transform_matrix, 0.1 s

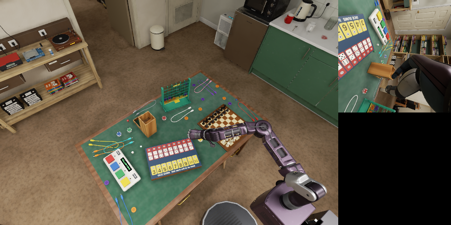R 645 48 343, 66 -23 -72, 33 94 0, 10, tips 12 24 104, 12 56 106, 5 36 62, -8 34 55, -18 33 50. Base. Camera 197 528 1472, 49 -33 -81, -55 -83 0
matrix: -0.677 0.332 0.657 0.645 0.238 0.943 -0.232 0.048 -0.697 -0.001 -0.717 0.343; gripper: 0.010; thumb: 0.012 0.024 0.104; index: 0.012 0.056 0.106; middle: 0.005 0.036 0.062; ring: -0.008 0.034 0.055; little: -0.018 0.033 0.050
base: 0.000 0.000 0.000

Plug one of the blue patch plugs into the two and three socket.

matrix: -0.677 0.332 0.657 0.645 0.238 0.943 -0.232 0.048 -0.697 -0.001 -0.717 0.313; gripper: 0.011; thumb: 0.012 0.022 0.105; index: 0.012 0.057 0.106; ring: -0.008 0.034 0.056
